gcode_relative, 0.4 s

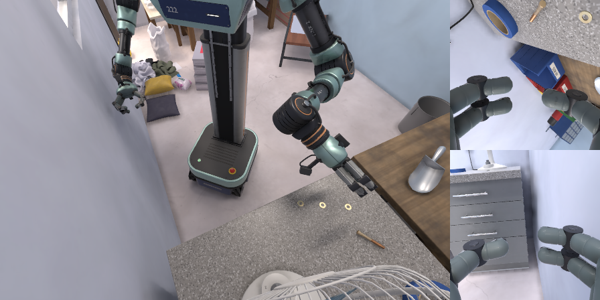R 302 -264 835, 72 68 -11, 69 -73 -3, 27, tips 0 -25 130, 12 20 131, -12 20 131. L 437 562 994, 30 87 -40, -78 -2 -63, 28, tips 0 25 129, 12 -20 130, -12 -20 130. Camera 728 348 1455, -50 -23 -84, -36 93 -4

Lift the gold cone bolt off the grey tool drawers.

T1 G91 G1 X0.0 Y0.0 Z0.0 A0.0 B0.0 C0.0 S18.5
T1 M100 (thumb) 0.0 5.5 -2.0
T1 M100 (index) 0.0 -5.1 -1.4
T1 M100 (middle) 0.0 -5.1 -1.4
T2 G91 G1 X12.6 Y19.9 Z6.6 A-8.2 B-7.6 C12.3 S18.4
T2 M100 (thumb) 0.0 -5.8 -2.4
T2 M100 (index) 0.0 6.3 -0.8
T2 M100 (middle) 0.0 6.3 -0.8
